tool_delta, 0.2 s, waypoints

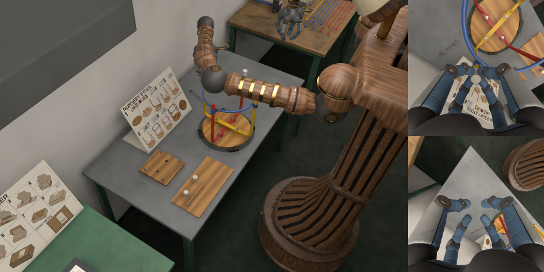R 482 1190 1808, 0 100 0, -57 0 -82, 40, tips 0 -30 179, 30 0 179, 0 30 179, -30 0 179. L 15 1225 1512, 0 100 0, 81 0 -59, 17, tips 0 18 177, 18 0 178, 0 -18 178, -18 0 178. Base. Camera 1579, 1 75 66, 100 -1 0

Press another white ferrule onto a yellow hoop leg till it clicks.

R500500500500500500501t500500500i500500500m500500500r500500500 L500501517500500500485t500470478i455498462m498544464r545501463 B500500500
